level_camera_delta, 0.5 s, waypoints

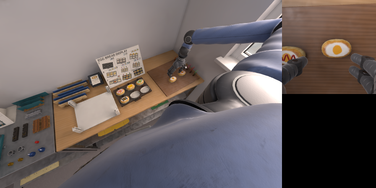R 338 766 674, 0 100 -1, -91 -1 -42, 95, tips 0 -59 177, 15 58 178, -15 58 178. Base. Head -31 60. Camera 860, 0 87 49, 100 0 0

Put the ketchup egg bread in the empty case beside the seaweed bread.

R593504551501503499501t500500500i500500500m500500500
